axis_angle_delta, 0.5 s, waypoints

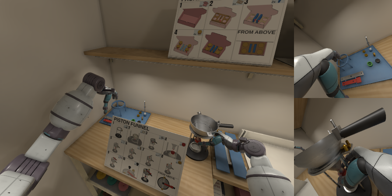R 648 -267 96, -4 88 -47, 100 4 0, 27, tips 22 34 153, 30 83 155, 5 79 154. L 780 331 227, 0 7 -100, -100 3 1, 119, tips 22 30 142, 30 -146 143, 5 -146 144. Base. Camera 140 9 695, 85 9 -52, 10 -99 0

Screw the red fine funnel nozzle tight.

right position: -0.1 -0.2 0.0; rotation: -0.80 -0.07 -0.60 0.1; gripper: 4.0; thumb: 0.0 -0.5 0.0; index: 0.0 0.6 -0.1; middle: 0.0 0.9 0.0
left position: 0.0 0.0 0.0; thumb: -0.1 0.0 0.0; index: 0.0 0.0 0.0; middle: 0.0 0.0 0.0
base: 0.0 0.0 0.0
